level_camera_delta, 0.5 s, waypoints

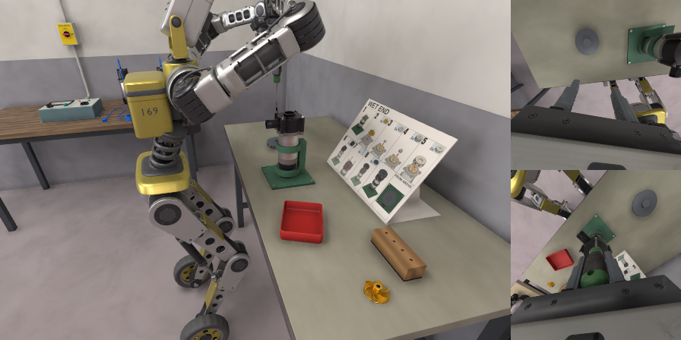R 70 165 976, 0 100 0, 32 1 95, 33. L 36 197 1194, 0 100 -1, -14 0 -99, 58. Base. Camera 565, -1 49 87, 100 2 0

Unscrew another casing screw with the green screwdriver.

R508477502499535499490 L500500500 B500500500
